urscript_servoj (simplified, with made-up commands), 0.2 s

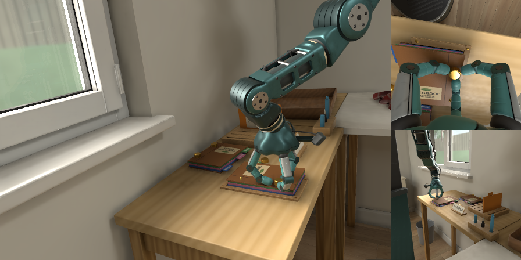R joints -27 32 37 -11 -108 -17, 428 153 20, 0 1 -100, 73 68 1, 24, tips 0 -22 136, 17 10 135, -17 10 135. Torso joints 811. Base. Camera 509 811 374, 14 -95 -28, -99 -11 -12
servoj([-0.4628, 0.5636, 0.6521, -0.1887, -1.8806, -0.2889])
rq_move(213)
set_thumb([0.000, -0.022, 0.136])
set_index([0.017, 0.010, 0.135])
set_middle([-0.017, 0.010, 0.135])
set_torso([0.811])
set_base([0.000, 0.000, 0.0000])

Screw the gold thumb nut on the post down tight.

servoj([-0.5363, 0.4758, 0.8106, -0.4498, -1.8230, -0.7071])
set_index([0.017, 0.010, 0.136])
set_middle([-0.016, 0.010, 0.136])
set_base([0.000, 0.000, -0.0001])
